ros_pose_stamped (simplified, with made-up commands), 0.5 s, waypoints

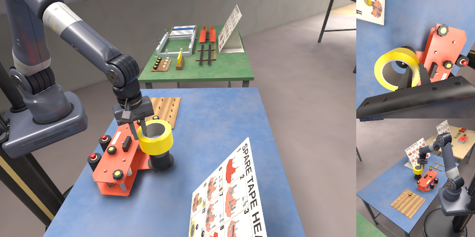R 292 -395 180, 1 0 -100, -99 17 -1, 20. Base. Camera 159 -918 625, 38 70 -61, 84 -53 -9
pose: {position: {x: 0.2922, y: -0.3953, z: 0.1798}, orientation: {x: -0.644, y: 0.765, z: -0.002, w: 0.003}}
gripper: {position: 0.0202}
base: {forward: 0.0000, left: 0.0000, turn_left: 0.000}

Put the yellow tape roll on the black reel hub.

pose: {position: {x: 0.2928, y: -0.3953, z: 0.1431}, orientation: {x: -0.643, y: 0.765, z: -0.003, w: 0.004}}
gripper: {position: 0.0002}
base: {forward: 0.0001, left: 0.0000, turn_left: 0.000}
